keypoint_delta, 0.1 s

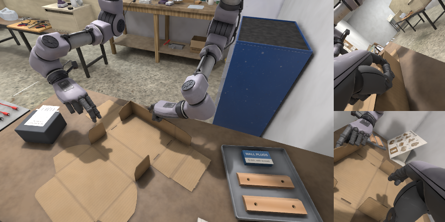R -287 435 447, 16 98 -13, 76 -21 -62, 96, tips 15 -12 123, 26 105 125, 5 105 125, -11 40 66, -27 38 59. L -30 509 479, -36 93 5, 80 34 -50, 0, tips 32 -78 95, 26 -110 122, 5 -40 63, -11 -38 59, -27 -36 54. Base. Camera 561, 1 69 73, 100 -1 0

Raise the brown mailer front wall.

R502502499504499498497501503t500504502i500495500m500495500r500499499l500500500 L500511502500500502500500502t500500500i501500500m500500509r501501500l500500500 B500500500
